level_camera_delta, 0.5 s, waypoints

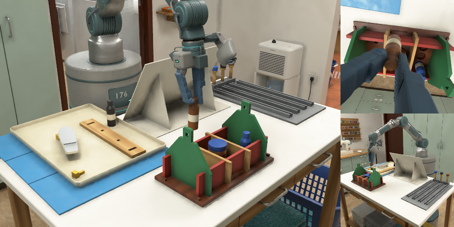R 77 441 1081, 8 99 -14, 83 1 56, 19. Base. Camera 1513, 0 41 91, 100 1 0

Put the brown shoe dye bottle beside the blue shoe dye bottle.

R610520510499481500481 B500500500
